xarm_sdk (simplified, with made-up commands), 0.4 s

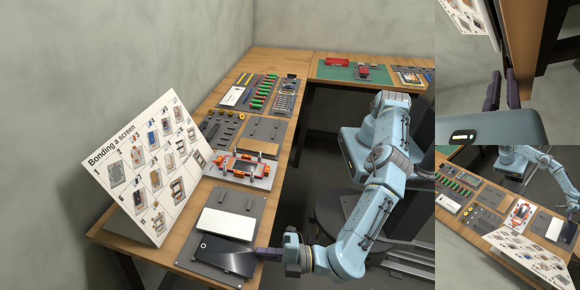R 551 655 7, 100 2 -5, -5 0 -100, 11. Base. Camera 583 1011 619, 15 -79 -60, -99 -17 -3
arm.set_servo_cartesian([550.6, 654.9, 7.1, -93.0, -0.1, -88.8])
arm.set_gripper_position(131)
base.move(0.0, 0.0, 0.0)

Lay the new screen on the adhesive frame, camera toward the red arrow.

arm.set_servo_cartesian([557.6, 654.1, 15.0, -92.7, -0.1, -88.7])
arm.set_gripper_position(0)
base.move(0.5, -0.1, -0.1)
